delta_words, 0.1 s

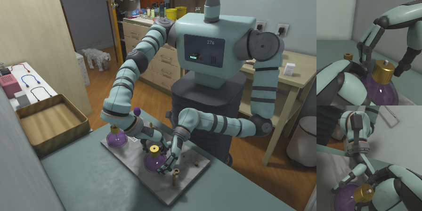R -33 492 450, 2 100 2, 100 -1 -10, 39, tips 13 14 104, 18 65 105, 3 65 105. L -27 543 446, -82 53 -20, -25 -1 97, 78, tips 13 13 102, 18 -77 106, 4 -78 106. Base. Camera 591, -2 57 82, 100 4 0

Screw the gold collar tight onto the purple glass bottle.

R left 1 away 1 tipleft 1 open 1t500500500i500500500m500500500 L left 1 down 1 away 1 tipaway 0 close 15t498474505i499520500m500510500 B500500500
